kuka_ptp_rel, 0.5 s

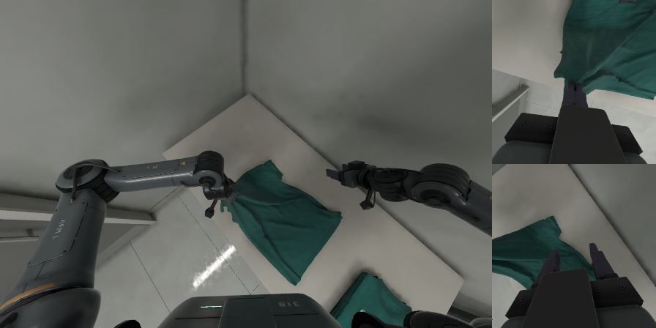R joints 24 90 -42 132 -47 -23 106, 410 -356 374, 49 13 -86, 27 -96 1, 59. L joints 66 27 -90 116 -84 -30 135, 352 62 282, 10 -9 -99, -66 -75 0, 3. Torso joints 659. Base. Camera 216 -2 966, 36 -1 -93, -3 -100 0

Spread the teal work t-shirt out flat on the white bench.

R: PTP_REL {A1 1.50, A2 0.12, A3 -1.08, A4 0.15, A5 -0.35, A6 0.21, A7 0.29}
L: PTP_REL {A1 2.15, A2 -0.07, A3 -0.66, A4 1.25, A5 -0.25, A6 1.69, A7 1.72}
L: GRIP(1.6)
SET_torso({t1 -9.6})
